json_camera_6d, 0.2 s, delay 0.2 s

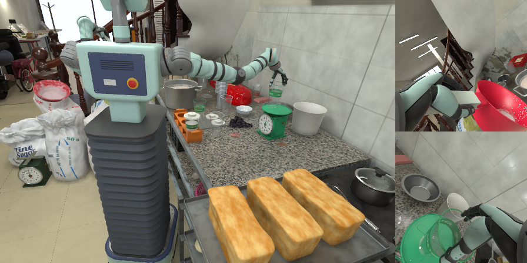R 488 -288 1383, -3 88 47, 95 -12 29, 81, tips 12 -10 103, 18 88 104, 3 86 106. L -584 -592 1466, 20 55 81, -1 83 -56, 27, tips 14 -18 105, 18 -57 106, 4 -58 105. Base. Camera 731, 3 -88 -47
{"right": {"position": [0.488, -0.288, 1.383], "rotation": [-0.310, -0.452, 0.836, 0.950, -0.122, 0.286], "gripper": 0.081, "thumb": [0.012, -0.010, 0.103], "index": [0.018, 0.088, 0.104], "middle": [0.003, 0.086, 0.106]}, "left": {"position": [-0.584, -0.592, 1.466], "rotation": [0.980, -0.103, -0.169, -0.009, 0.830, -0.558], "gripper": 0.027, "thumb": [0.014, -0.018, 0.105], "index": [0.018, -0.057, 0.106], "middle": [0.004, -0.058, 0.105]}, "base": [0.000, 0.000, 0.000]}

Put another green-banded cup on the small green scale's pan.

{"right": {"position": [0.487, -0.283, 1.385], "rotation": [-0.310, -0.453, 0.836, 0.950, -0.122, 0.286], "gripper": 0.070, "thumb": [0.012, 0.005, 0.106], "index": [0.017, 0.079, 0.107], "middle": [0.003, 0.081, 0.106]}, "left": {"position": [-0.584, -0.592, 1.465], "rotation": [0.980, -0.103, -0.169, -0.009, 0.830, -0.557], "gripper": 0.012, "thumb": [0.015, -0.037, 0.100], "index": [0.017, -0.044, 0.102], "middle": [0.003, -0.052, 0.102]}, "base": [0.000, 0.000, 0.000]}
